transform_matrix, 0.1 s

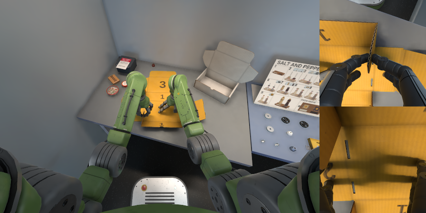R 545 -86 9, 2 1 -100, 3 100 1, 126, tips 18 -90 137, 18 86 142, -18 85 143, -18 -85 142. L 491 97 70, 0 0 -100, 1 100 0, 0, tips 18 3 145, 18 -11 147, -18 -31 147, -18 31 147. Base. Head 0 57. Camera 98 0 736, 55 0 -84, 0 -100 0
right matrix: -0.999 0.029 0.023 0.545 0.029 1.000 0.005 -0.086 -0.023 0.006 -1.000 0.009; gripper: 0.126; thumb: 0.018 -0.090 0.137; index: 0.018 0.086 0.142; middle: -0.018 0.085 0.143; ring: -0.018 -0.085 0.142
left matrix: -1.000 0.012 0.002 0.491 0.012 1.000 0.002 0.097 -0.002 0.002 -1.000 0.070; gripper: 0.000; thumb: 0.018 0.003 0.145; index: 0.018 -0.011 0.147; middle: -0.018 -0.031 0.147; ring: -0.018 0.031 0.147
base: 0.000 0.000 0.000
head: -0.002 0.994

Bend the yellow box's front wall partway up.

right matrix: -1.000 0.012 0.000 0.540 0.012 1.000 -0.010 -0.087 0.000 -0.010 -1.000 -0.005; index: 0.018 0.080 0.145; middle: -0.018 0.083 0.144; ring: -0.018 -0.077 0.146
left matrix: -1.000 0.004 0.019 0.513 0.004 1.000 0.002 0.097 -0.019 0.002 -1.000 0.058; thumb: 0.018 0.003 0.143; index: 0.018 0.006 0.140; middle: -0.018 -0.032 0.147; ring: -0.018 0.032 0.147
